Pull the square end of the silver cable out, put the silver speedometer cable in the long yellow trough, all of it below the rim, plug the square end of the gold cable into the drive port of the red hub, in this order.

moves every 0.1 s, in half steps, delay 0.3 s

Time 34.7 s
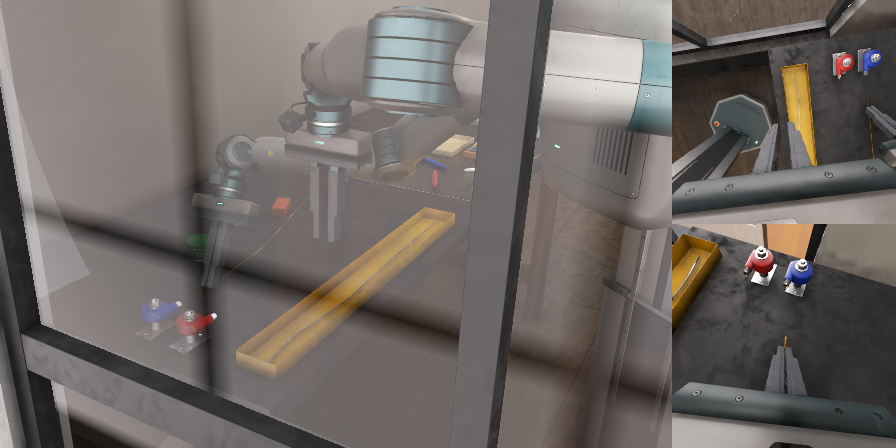C523 R441666553482587453406500535001e533615613 L499618506500600500414500550015e523534426

R514446484500502500500
R533440458500508500500e506502503
R553456430500514500500e519520492
R568476408500518500500e527536479
R573488400500518500500e528542471
R566496405500516500500e521544464
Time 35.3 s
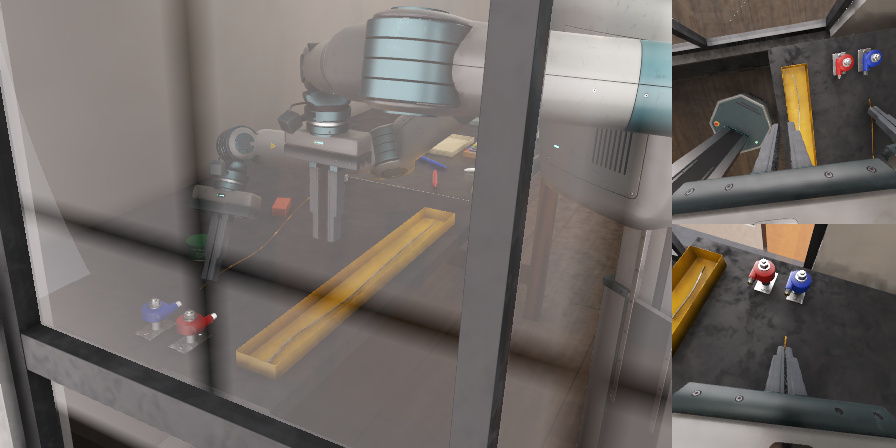C523 R443659549481587454407500538001e534615614 L499618506500600500414500550015e523534426

R555498412498514500500
R533498428498510500500
R513496441
R499496458500502500500
R495498473
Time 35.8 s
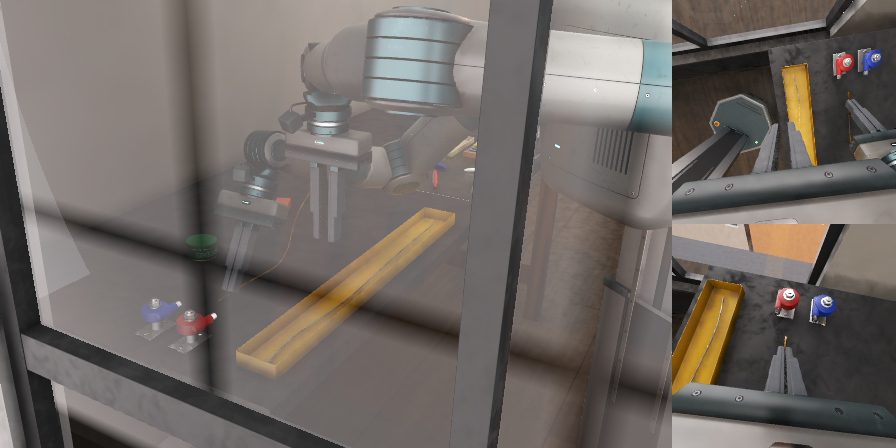C523 R456657530476587456413500549001e538623607 L499618506500600500414500550015e523534426

R496498483
hold
hold
hold
R501496494
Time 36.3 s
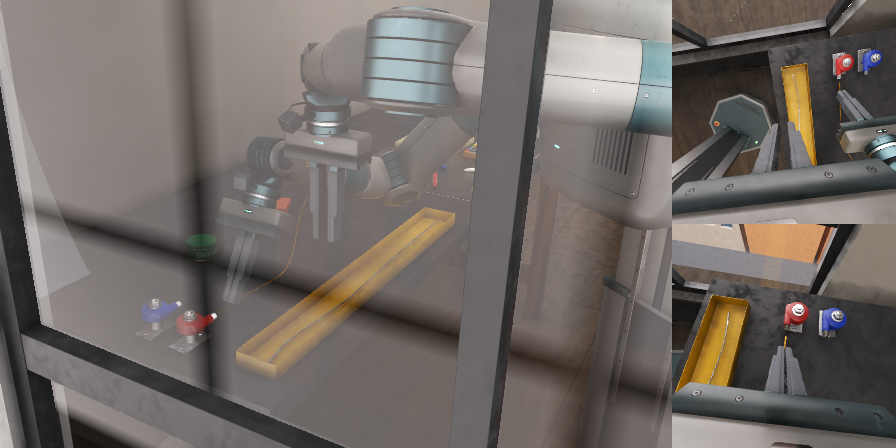C523 R456657523475587457414500550001e536625603 L499618506500600500414500550015e523534426

R499496490
R498496488
R496498485
R496498485
R496498487
hold
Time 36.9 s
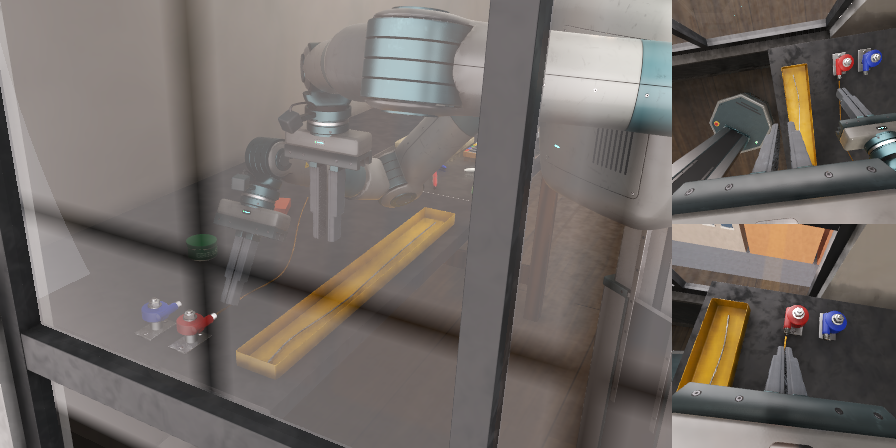C523 R455657521475587457413500550001e534625601 L499618506500600500414500550015e523534426

R499496494
hold
hold
hold
hold
